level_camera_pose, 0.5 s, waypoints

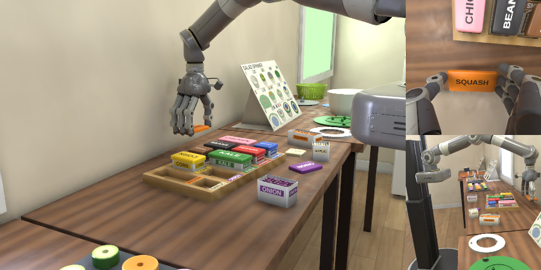R -29 271 1255, -1 100 -1, -60 -1 -80, 112, tips 0 -70 175, 30 63 178, 0 65 178, -30 65 178. Base. Camera 1220, 0 24 97, 100 2 0
R493568564499600499440499420112t500500500i500500500m500500500r500500500 B500500500

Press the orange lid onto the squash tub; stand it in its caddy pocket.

R522563566499600499406498465097t500506501m500495500r500497500
